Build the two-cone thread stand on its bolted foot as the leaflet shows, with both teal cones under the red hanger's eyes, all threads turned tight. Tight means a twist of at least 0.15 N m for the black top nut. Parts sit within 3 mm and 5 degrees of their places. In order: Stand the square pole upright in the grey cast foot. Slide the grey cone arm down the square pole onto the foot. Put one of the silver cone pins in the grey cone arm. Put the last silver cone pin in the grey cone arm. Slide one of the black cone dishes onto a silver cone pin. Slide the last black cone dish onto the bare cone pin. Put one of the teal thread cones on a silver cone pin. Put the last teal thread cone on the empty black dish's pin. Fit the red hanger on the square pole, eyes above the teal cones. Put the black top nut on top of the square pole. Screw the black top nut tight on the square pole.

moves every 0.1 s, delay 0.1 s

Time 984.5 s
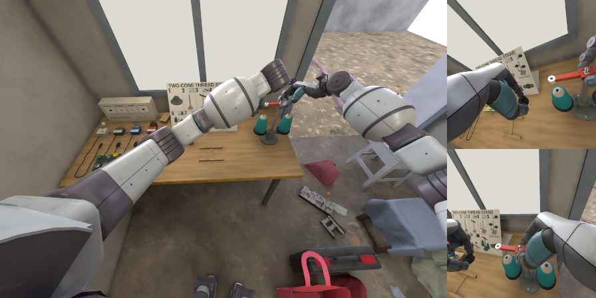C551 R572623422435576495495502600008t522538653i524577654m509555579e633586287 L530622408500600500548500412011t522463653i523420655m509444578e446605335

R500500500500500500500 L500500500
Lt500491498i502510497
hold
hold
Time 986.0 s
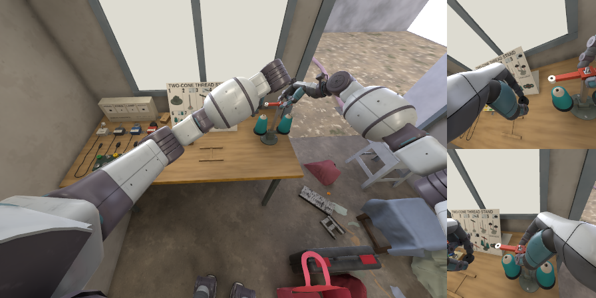C551 R572623422436577495495502600012t521535653i523580654m509555579e633586287 L530622408500600500548500412011t522463653i524420655m509444578e446605335

Rm500500507
R502498500m500500508
R509492501m500500503
R517485501m500500503
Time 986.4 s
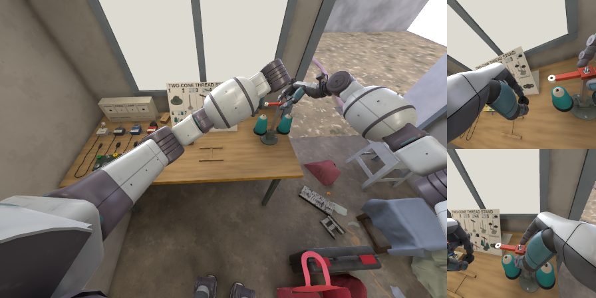C551 R572622421436577495495502600020t521530653i523586654m509555587e633586287 L530622408500600500548500412011t522463653i524420655m509444578e446605335

R524479501m499500503
R527477501
R525478502m500500502
R520482502
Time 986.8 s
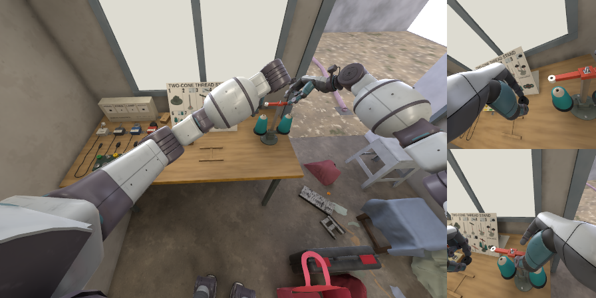C551 R581614422436576495496502600020t521530653i523586654m508554592e635582286 L530622408500600500548500412011t522463653i524420655m509444578e446605335

R510491501m500500501
hold
R500500500
R500499500
